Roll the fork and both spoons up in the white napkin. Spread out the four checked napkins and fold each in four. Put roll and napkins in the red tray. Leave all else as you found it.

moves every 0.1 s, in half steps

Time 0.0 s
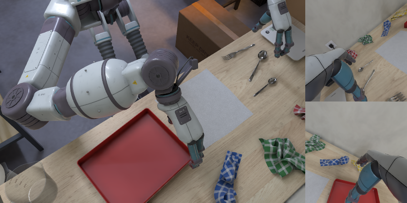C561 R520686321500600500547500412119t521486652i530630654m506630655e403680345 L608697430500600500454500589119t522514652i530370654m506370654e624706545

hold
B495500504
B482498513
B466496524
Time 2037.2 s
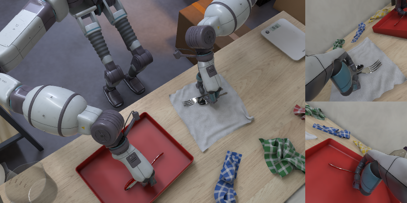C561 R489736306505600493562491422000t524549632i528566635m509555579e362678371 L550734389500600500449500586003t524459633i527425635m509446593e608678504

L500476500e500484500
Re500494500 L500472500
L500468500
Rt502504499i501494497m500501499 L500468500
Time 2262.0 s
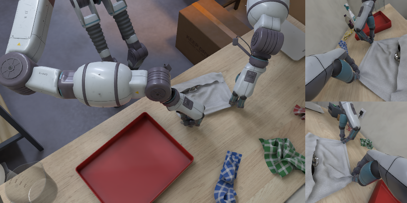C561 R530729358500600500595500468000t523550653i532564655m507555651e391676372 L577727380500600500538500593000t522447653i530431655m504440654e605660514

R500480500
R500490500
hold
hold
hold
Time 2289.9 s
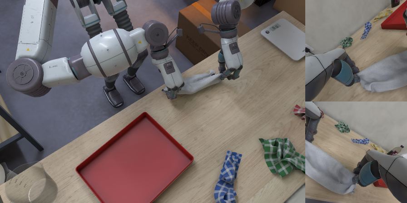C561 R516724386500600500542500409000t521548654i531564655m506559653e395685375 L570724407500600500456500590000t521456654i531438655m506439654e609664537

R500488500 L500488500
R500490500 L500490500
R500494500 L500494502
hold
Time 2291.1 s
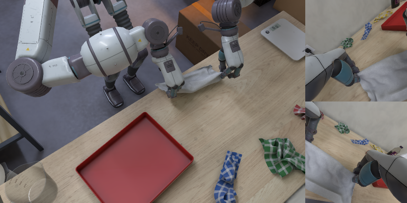C561 R516722386500600500542500409000t521548654i531564655m506559653e396684375 L570722408500600500456500590000t521456654i531438655m506439654e609663537

hold
R502498496 L502498496500498500500
R503498490 L503498494
R505498486500498500500e498490496 L505498490500498500500
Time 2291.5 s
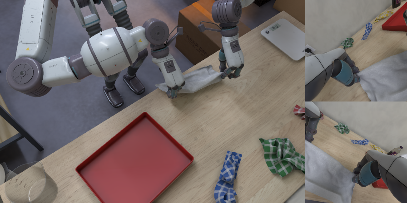C561 R516722386500600500542500409000t521548654i531564655m506559653e396684375 L570721407500600500456500590000t521456654i531438655m506439654e609663536

R507500485500496500500 L505500488500498500500e501494490
R508498483 L505498488498496500500
R506498480500496500500 L505498486
R508496479 L503496486500496500500
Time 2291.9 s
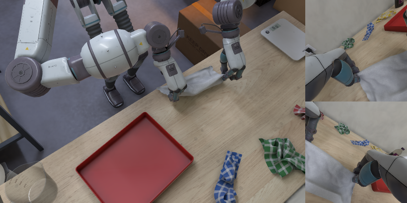C561 R517722382499600500544500410000t521548654i531564655m506559653e396683374 L571721404500600499454500589000t521456654i531438655m506439654e609663534

R508496477500496498500 L503496486500496500500
R508496477500496498500 L505496484500496500500
R506496476500496500500 L505498484500496500500
R506496478500496500500 L503496486500496500500
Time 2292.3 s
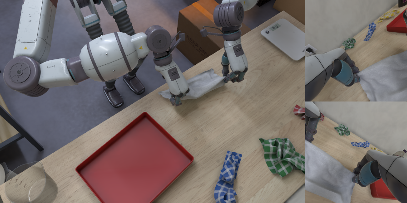C561 R519721377500600500547500412000t521548654i531564655m506559653e395682374 L572721401499600500451500587000t521456654i531438655m506439654e608663531

R506496478500496500500 L501496488500496500500
R506496480500496500500 L501496488500494500500
R504496482500496498500e494488497 L501496488
R502496480500494498500 L499494488500496498500
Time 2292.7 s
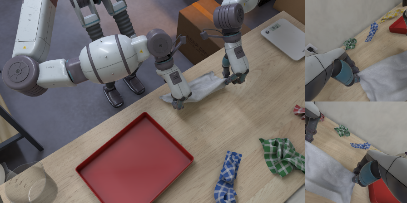C561 R520720373500600500549500413000t521548654i531564655m506559653e394680373 L572720399499600500448500586000t520456654i531438655m506439654e608663528

R502492478 L497492488500496498500
R502490478498496500500 L495492487500494500500
R500490478498494500500 L495492485500494500500
R498492476500494500500 L495492485500494500500
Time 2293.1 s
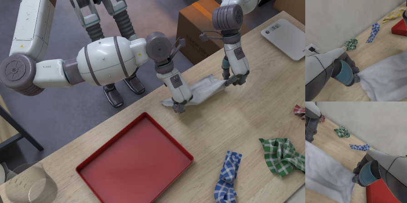C561 R521719368500600499553500415000t521548654i531564655m506559653e393679373 L571718396500600500445500584000t520456654i531438655m506439654e607663524

R498492476500494500500 L495490487500494500500
R498490478 L493490487
R498490482500496498500 L493492487500496500500
R500490482500496498500 L495492489500496500500
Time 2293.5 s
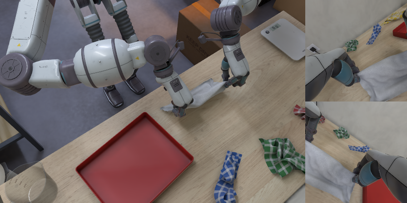C561 R520717364499600499555500417000t521548654i531564655m506559653e391677373 L570717393500600500443500582000t520456654i531438655m506439654e606663520

R500492484500496500500 L495492491500496500500e497492486
R499494488500496500500 L495494491e497490486
R499496492 L497496494500498500500
R499498494 L498496498
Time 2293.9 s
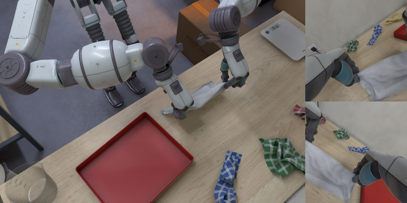C561 R520716361500600500558500418000t521548654i531564655m506559653e390676373 L569716391500600500441500580000t520456654i531438655m506439654e606662518

R498498498
hold
hold
hold
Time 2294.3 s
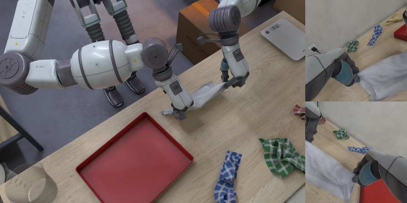C561 R520716361500600500558500418000t521548654i531564655m506559653e390676373 L569715391500600500440500580000t520456654i531438655m506439654e606661518

hold
hold
R496484496 L496486498500498500500
R495468491500498500500 L492470495
R489454487500496500500 L487454493500498500500
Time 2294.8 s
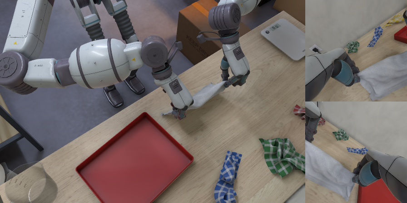C561 R519713360500600500558500419000t521548654i531564655m506559653e389675372 L569712391500600500440500580000t520456654i531438655m506439654e605660517

R485450485500496500500e486470495 L483452490500496500500
R484452482500496500500e484470495 L479452488500496500500
R484458480e482476496 L477458486500496500500
R480470478502496500500e478484500 L475470486502496500500
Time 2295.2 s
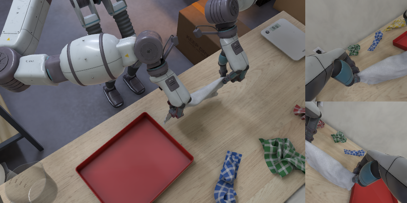C561 R516702356500600499560500420000t521548654i531564655m506559653e386669371 L564702388499600499437500578000t520456654i531438655m506439654e605657512

R478476476500496500500e474484502 L474474481500496500500
R472482473500496500500 L468480479500496500500
R469480469500496500500 L464482477500496500500
R467482467500496500500 L460484474500496500500e484488456
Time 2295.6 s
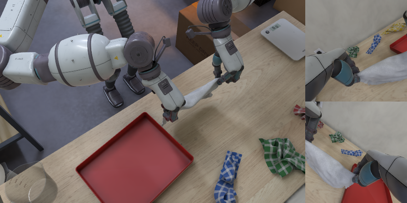C561 R510698350500600499563500422000t521548654i531564655m506559653e380666372 L557698384499600499435500576000t520456654i531438655m506439654e602655504

R465486467500496500500 L458486472500496498500
R463490466500496500500 L458488474500494498500
R463490466500496498500 L456490472500496500500
R463494466500496498500 L460494472500496500500
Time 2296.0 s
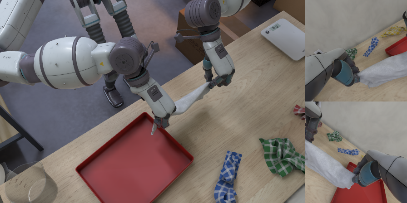C561 R503696344500600500565500424000t521548654i531564655m506559653e373665373 L549696379500600500433500574000t520456654i531438655m506439654e598653494

R465496469500496500500 L460498474
R465500471e467488507 L460498476500496500500e478494460
R465500471500496500500 L460500476e478492460
R463498470 L462500474500496500500
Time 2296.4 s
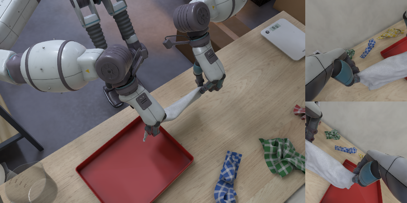C561 R495696336500600500567500426000t521548654i531564655m506559653e366663375 L540695373500600500431500572000t520456654i531438655m506439654e593653486

R463498468500498500500 L460500474
R465498469500498500500 L460498474500498500500
R465500471500496500500 L460500474500498500500
R465500471 L460500474500498500500e471498463
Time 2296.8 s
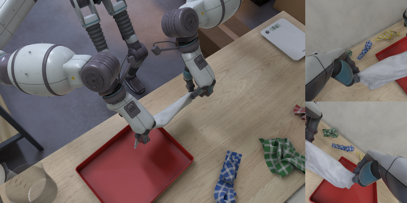C561 R487696330500600500569500428000t521548654i531564655m506559653e360662377 L531695367500600500430500571000t520456654i531438655m506439654e587653477

R463500470500498500500 L460498474500496500500e471494463
R463498470500498500500 L460498474e471492463
R463500470 L458500476
R465498471500498500500 L460498474498498500500
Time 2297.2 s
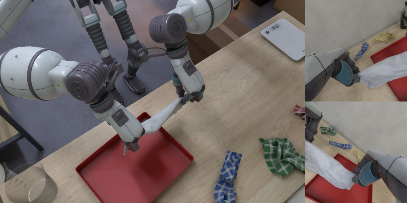C561 R479696324500600500570500428000t521548654i531564655m506559653e354661380 L523695362500600500428500570000t520456654i531438655m506439654e581652469

R463500470500498500500 L462498474
R464500473 L462500474500498500500
R464498473500498500500e477488510 L460500474500498500500
R463498470e477484510 L460500474
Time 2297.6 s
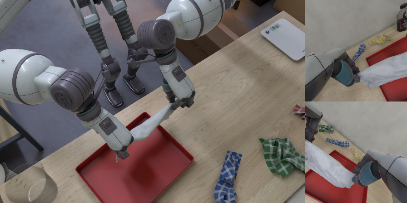C561 R471696318499600500571500430000t521548654i531564655m506559653e350659382 L515695357500600500427500569000t520456654i531438655m506439654e574653462

R463500470500498498500e479490510 L460500474498498500500
R463504470 L462500474
R463506470500498500500 L460506472500498500500e463496468
R461510468 L457510470
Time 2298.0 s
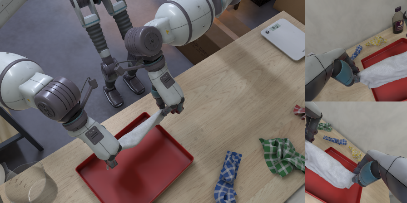C561 R464696312500600500572500431000t521548654i531564655m506559653e346658384 L506696351500600500426500568000t520456654i531438655m506439654e566652456

R457516468500498500500 L457516470500498500500
R459520468 L458520472
R463518470 L460520474
R470516477 L468516479
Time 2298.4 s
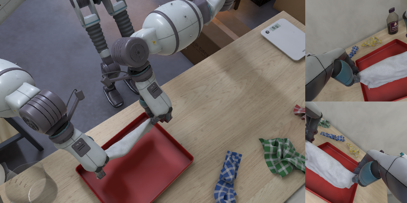C561 R456700306500600500573500431000t521548654i531564655m506559653e342658386 L499699346500600500426500567000t520456654i531438655m506439654e557654449

R477512484 L477514484e475500484
R489508493 L489506491498498500500
R496502498
L500500502
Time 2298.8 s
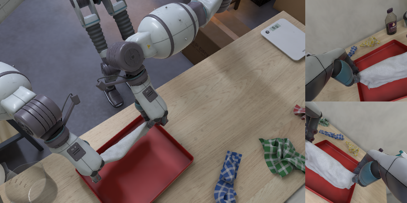C561 R453702304500600500573500431000t521548654i531564655m506559653e341658387 L495701343500600499425500566000t520456654i531438655m506439654e554654447

hold
hold
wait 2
R500498500500498500500
hold
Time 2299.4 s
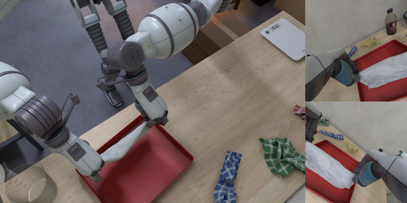C561 R453702304500600500573500431000t521548654i531564655m506559653e341658387 L495701343500600499425500566000t520456654i531438655m506439654e554654447

R502500498 L502500498
R507500495 L507500495
R513502489 L513502489
R518502484 L518502484502502500500
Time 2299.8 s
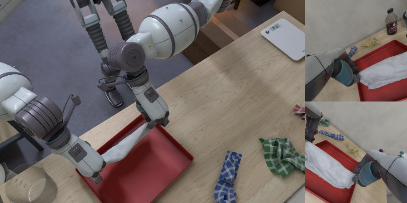C561 R454702302500600500573500432000t521548654i531564655m506559653e343659386 L497701342500600499425500566000t520456654i531438655m506439654e554654447

R522502482 L522504480
R522502482 L522504480
R520504482 L520506482
R518506484 L515508485
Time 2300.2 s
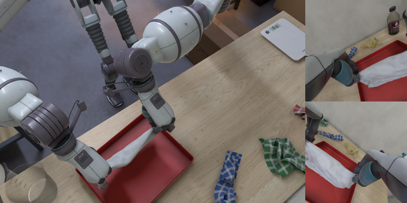C561 R458702299500600500573500432000t521548654i531564655m506559653e348660383 L501702339500600501426499567000t520456654i531438655m506439654e554655447

R513510485 L513512487
R509518489 L509518489
R507524493 L507522493e500502500
R502522496 L502522498e500504500
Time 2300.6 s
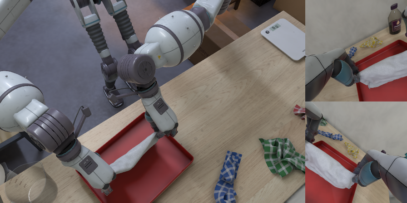C561 R461706296500600500573500432000t521548654i531564655m506559653e351662382 L503706336499600500426499567000t520456654i531439655m506439654e553656447

R498518502 L500518502
R491514509 L491516509
R487514515 L487514515
R482512518e475490512 L482512518
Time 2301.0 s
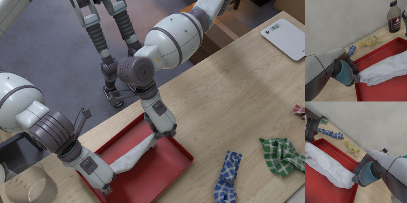C561 R459710297500600500573500432000t521548654i531564655m506559653e349663383 L502710337500600500426500567000t520456654i531438655m506439654e553658447

R482514520 L482514518
R482512518 L482514518
R482514516 L484514519
R482514518 L482512518
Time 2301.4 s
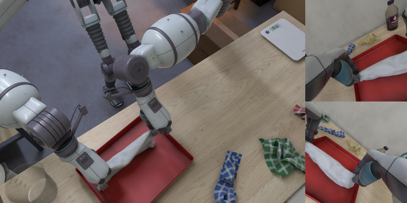C561 R456713301500600500573500432000t521548654i531564655m506559653e344661385 L498713341500600500426500567000t520456654i531438655m506439654e554661448

R482514518 L482514520
R482510518 L482512520e500502500
R482510518 L482512518
R485508515 L487508513
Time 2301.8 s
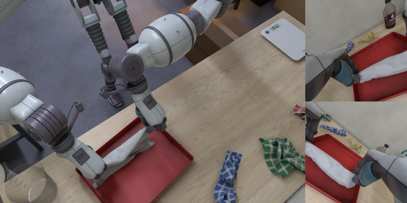C561 R452715305500600500573500432000t521548654i531564655m506559653e339661388 L495715345500600500426500567000t520456654i531438655m506439654e554662448

R491508511500500500500 L489508509502500500500
hold
L498502502
hold
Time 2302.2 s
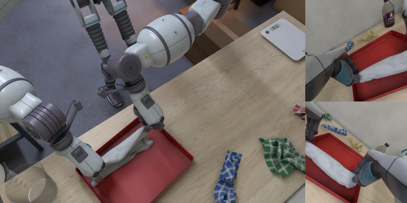C561 R451716307500600499573500432000t521548654i531564655m506559653e338660389 L493716346500600501426500567000t520456654i531438655m506439654e554663448

hold
hold
hold
R496500504 L498500504
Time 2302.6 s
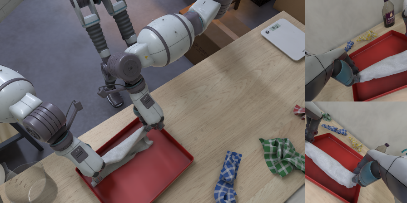C561 R451716307500600500573500432000t521548654i531564655m506559653e338660389 L493716346500600501426499567000t520456654i531438655m506439654e554663448

R493502507 L493502507
R489502511 L491502511
R489504513 L489504513
R489506513 L489506513
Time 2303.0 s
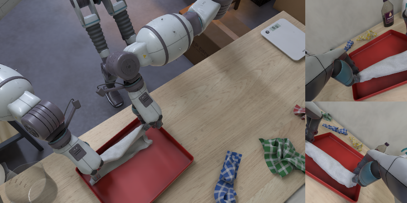C561 R449717309500600499573500432000t521548654i531564655m506559653e336659391 L491717348500600500426499567000t520456654i531438655m506439654e554664449

R489508513 L487508513
R489506511 L489506511
R491508509 L491508509
R491510509 L491510509
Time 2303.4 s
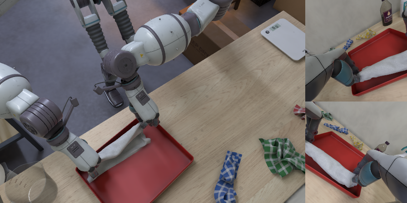C561 R447718311500600499573500432000t521548654i531564655m506559653e333659393 L489718351500600501426499567000t520456654i531438655m506439654e554665449

R493512507 L493512507
R493512505 L493512507
R493514505 L495514506e500502500
R496516504 L496516504e500502500
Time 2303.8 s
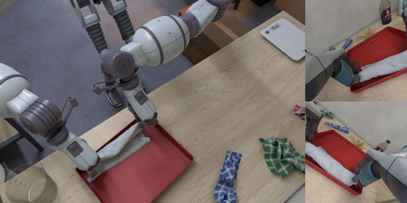C561 R445721312500600500573500432000t521548654i531564655m506559653e332659394 L488721352500600501426499567000t520456654i531438655m506439654e553666449

R498514502 L498516502
R502514498 L502516498
R504516496 L504514496
R506516497 L507514495
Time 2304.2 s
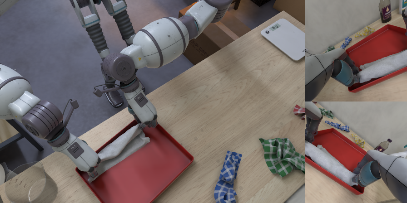C561 R445724312500600499573500432000t521548654i531564655m506559653e332660393 L488724352500600501426499567000t520456654i531438655m506439654e553668449

R505514494 L507514495
R507514493 L507514495
R507516493 L507514493
R509514493 L507512493
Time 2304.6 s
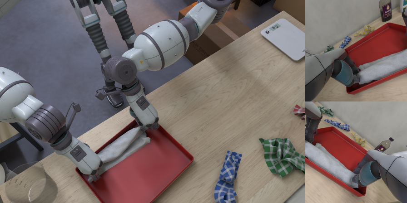C561 R447728311500600500573500432000t521548654i531564655m506559653e334661392 L489728351500600501426499567000t520456654i531439655m506439654e553670449

R507510493 L507510493
L504506496498500500500
hold
hold
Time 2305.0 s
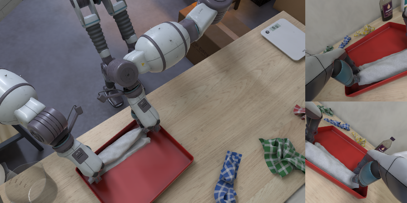C561 R448729310500600500573500432000t521548654i531564655m506559653e335662392 L490729350500600500426500567000t520456654i531439655m506439654e553670450

hold
hold
hold
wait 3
R502498498502502502500 L502496498504500502500
